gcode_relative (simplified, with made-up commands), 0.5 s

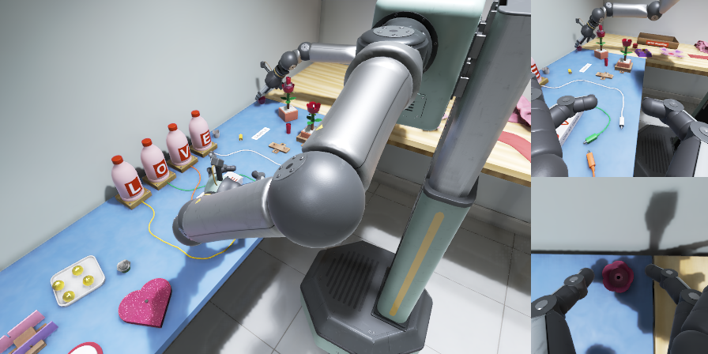R 731 -365 827, 63 1 -78, 1 -100 0, 60, tips 0 -40 145, 23 103 129, 0 38 147, -23 102 129. L 350 318 993, 13 -98 -14, -99 -14 0, 46, tips 0 33 129, 23 -96 135, 0 -31 131, -23 -103 129. Base. Camera -28 801 1492, 42 -63 -65, -85 -52 -4

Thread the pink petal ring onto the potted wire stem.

T1 G91 G1 X-3.2 Y3.6 Z-7.9 A0.0 B0.0 C0.0 S54.2
T1 M100 (thumb) 0.0 4.3 0.0
T1 M100 (middle) 0.0 -3.9 0.0
